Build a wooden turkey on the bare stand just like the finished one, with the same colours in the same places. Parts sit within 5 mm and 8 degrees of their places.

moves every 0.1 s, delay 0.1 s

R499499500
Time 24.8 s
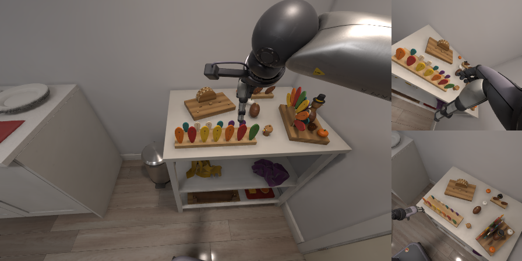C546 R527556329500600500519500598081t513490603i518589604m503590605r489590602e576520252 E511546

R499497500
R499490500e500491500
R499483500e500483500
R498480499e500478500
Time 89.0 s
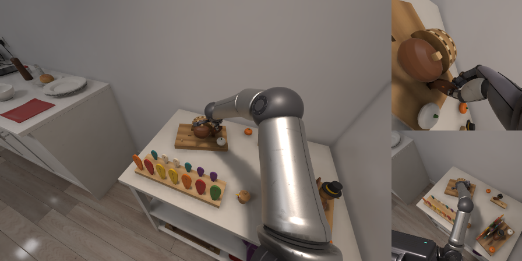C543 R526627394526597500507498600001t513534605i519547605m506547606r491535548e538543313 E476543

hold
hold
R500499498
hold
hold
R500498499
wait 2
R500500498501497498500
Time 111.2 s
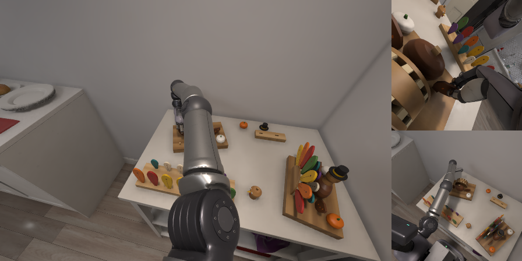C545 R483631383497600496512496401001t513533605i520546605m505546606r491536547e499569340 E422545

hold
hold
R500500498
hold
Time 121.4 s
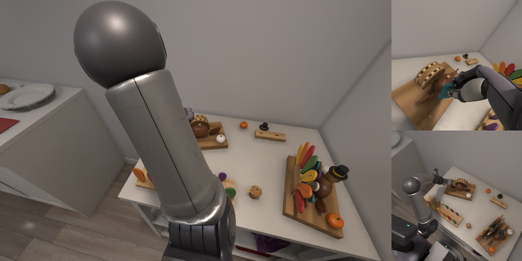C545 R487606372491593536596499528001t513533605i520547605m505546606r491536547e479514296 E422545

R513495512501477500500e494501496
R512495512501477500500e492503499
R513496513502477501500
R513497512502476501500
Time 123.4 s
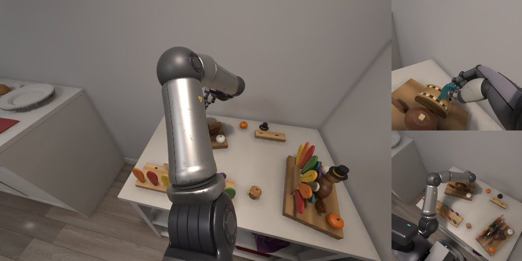C545 R509605397456590498491498600001t513533605i520546605m505546606r491536547e490532324 E422545

hold
hold
R501501499500500499500
R501503498500499498500
R501503498
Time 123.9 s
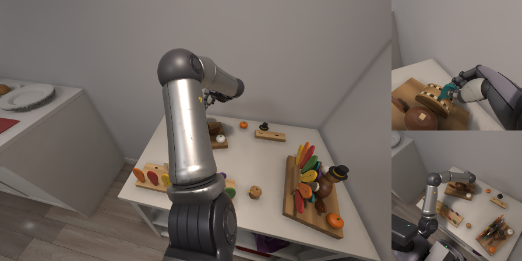C545 R509606397456590498491498600001t513533605i520546605m505546606r491536547e491533326 E422545

R500502498500499499500
R499502499
R499502499
R499503499
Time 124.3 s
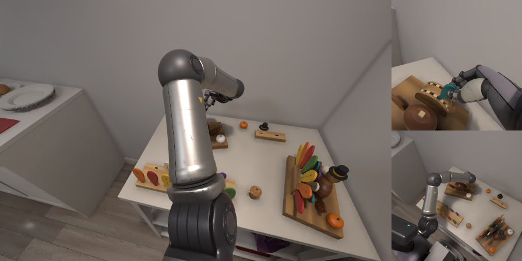C545 R509608397458591497489498599001t513533605i520546605m505546606r491536547e491533326 E422545

R498504499
R497507499
R497509499
R498510499
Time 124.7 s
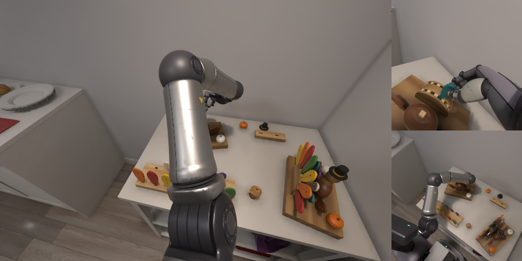C545 R509609397458590497489498599001t513533605i520546605m505546606r491536547e491534326 E422545

R498510499
hold
hold
hold
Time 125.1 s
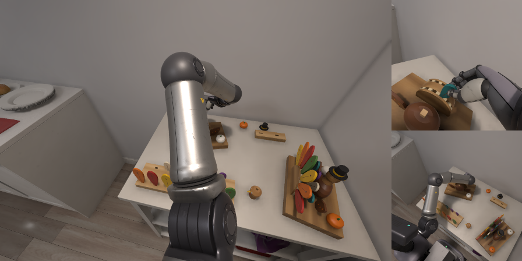C545 R508613397458591497489498599001t513533605i520546605m505546606r491536547e492535327 E422545

hold
Rt501509498i499496499m500496498
Rt501500500i500499500m500499500
Rt500499500i500501500m500502500
Rt500498500i500503500m500503500
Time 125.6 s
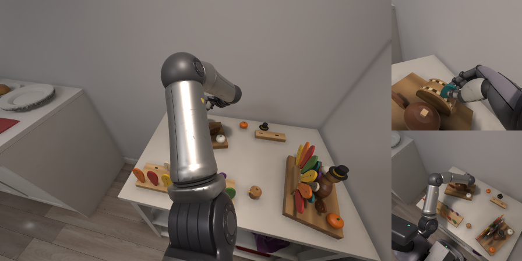C545 R508613397458591497489498599002t513532605i520547605m505546606r491536547e492535327 E422545

R499500499t500497500i500504500m500504500
Rt500493499i500508500m500507500r500499502
Ri500505500r500499504
Rr500498505
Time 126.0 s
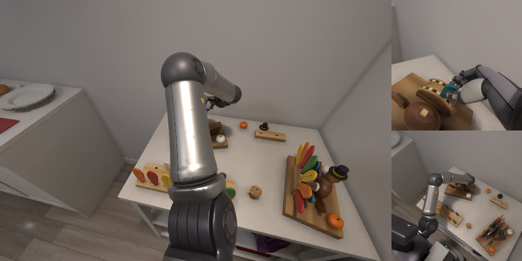C545 R508613397458591497489498599011t513528605i520552605m505551606r491536548e492535327 E422545

Rr500499505
Rr500499504
Rm501500499
hold
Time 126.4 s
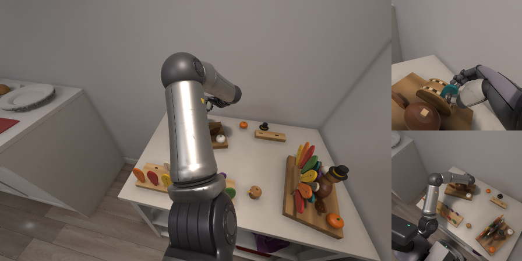C545 R508613397458591497489498599019t513524604i520554605m505555606r491534553e492535327 E422545

R502493499
R505482499
R511474498500503499500
R517473497500509496500
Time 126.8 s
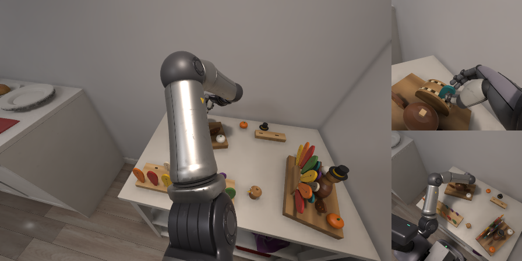C545 R509610397458591497489498599019t513524604i520554605m506555605r491533555e492534327 E422545

R521479495500515493500r500500501
R523487494500519491500
R523493493499520491500
R523496493499520491500e480503496
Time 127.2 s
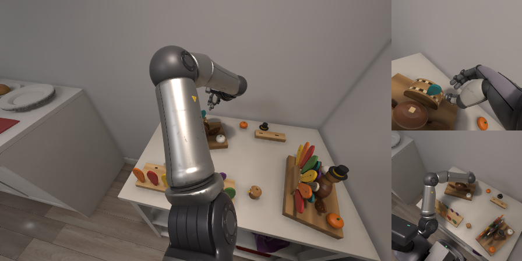C545 R517604396465594504507498600019t513524604i520554605m506555605r491533556e487531323 E422545

R522498494498520491500
R521500494498520491500
R520501494497520492500
R520502494497519492500
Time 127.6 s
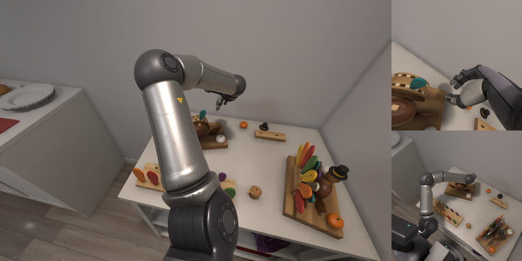C545 R525603394477597509531499595019t513524604i520554605m506555605r491533556e481532322 E422545

R520504494496520492500
R520505494495520492500
R520506494495520492500
R521508495494519493500
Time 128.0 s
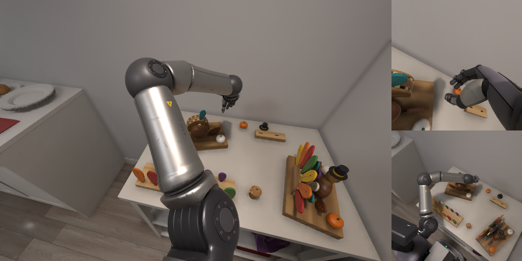C545 R533605393488599508553499585019t513524604i520554605m506555605r491533556e475536322 E422545

R521512495494519493500
R520516495494519494500
R517519495495517495500
R511522497497512496500
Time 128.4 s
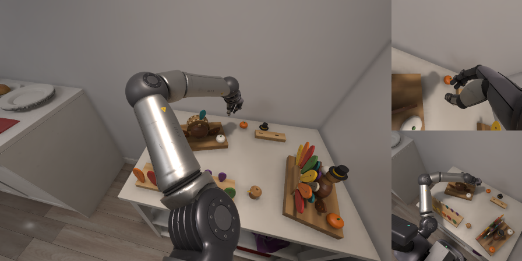C545 R541610391498600502571500570019t513524604i520554605m506555605r491533556e471544326 E422545

R505518498
R501511499499502499500
R499503499500501500500
hold
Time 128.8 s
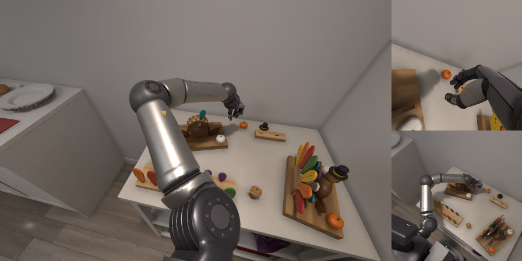C545 R543616390500600500576500564019t513524604i520554605m506555605r491533556e471550328 E422545

hold
R500499499
R506502503t500491500i500510500m500509500
R518507512500502500500t500483500i500518500m500517500
R531513522500504500500t500479500i500521500m500520500
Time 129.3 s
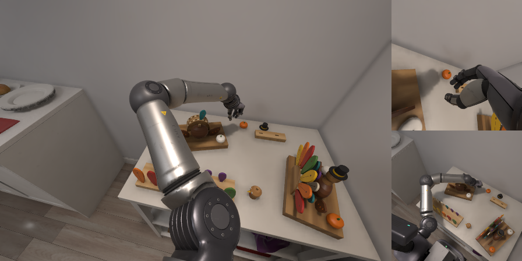C545 R543616391500600500577500564023t513522604i520557605m506557605r491533556e471551328 E422545

R543517531500506500500t500485500
R548521535500506500500
R549526535500507500500
R540530527501506500500
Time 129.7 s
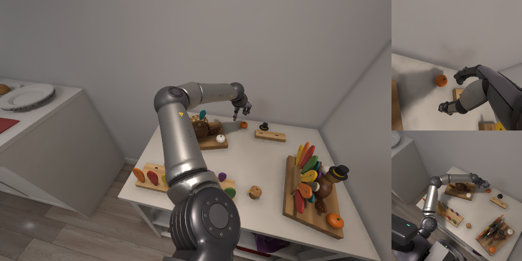C545 R554621399500600500580500560061t513503604i520577605m506576605r491533556e485560336 E422545

R525532516501504500500
R511526507
R502514502
hold
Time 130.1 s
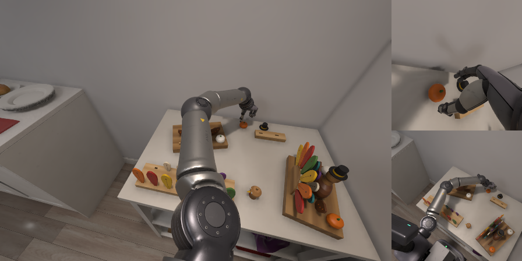C545 R566631408500600499584501555064t513501604i520577605m506577605r491533556e499569340 E422545

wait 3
R499499499
hold
R499500498
hold
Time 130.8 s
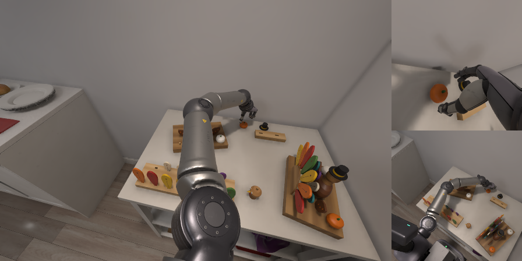C545 R567634408500600500584500555064t513501604i520577605m506577605r491533556e500570340 E422545

hold
hold
R497507499
R496516500500501500500
R497523500
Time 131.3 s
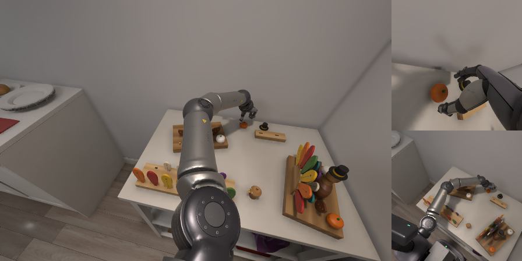C545 R567634408500600500584500555064t513501604i520577605m506577605r491533556e500570340 E422545

R499523500
R500519499
R499514498
R499508498
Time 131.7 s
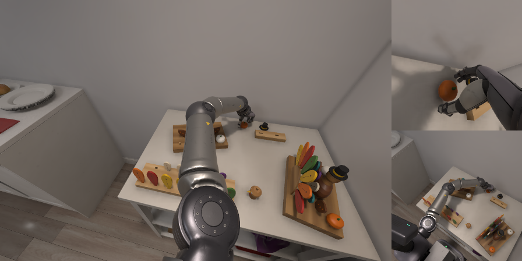C545 R566643408500600500584500554064t513501604i520577605m506577605r491533556e502573340 E422545

hold
hold
hold
Rt500505500i500496500m500496500
Rt500506500i500495500m500495500
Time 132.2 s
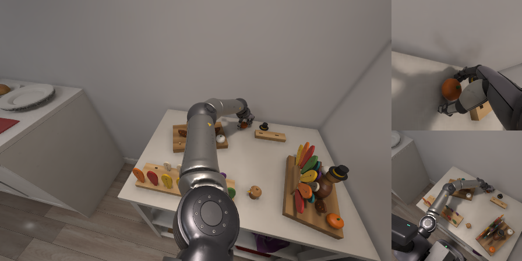C545 R566645408500600500584500554064t513501604i520577605m506577605r491533556e503574340 E422545

Rt500506500i500495500m500495500
Rt500505500i500495500m500495500
Rt500505500i500495500m500495500
Rt500505500i500495500m500495500
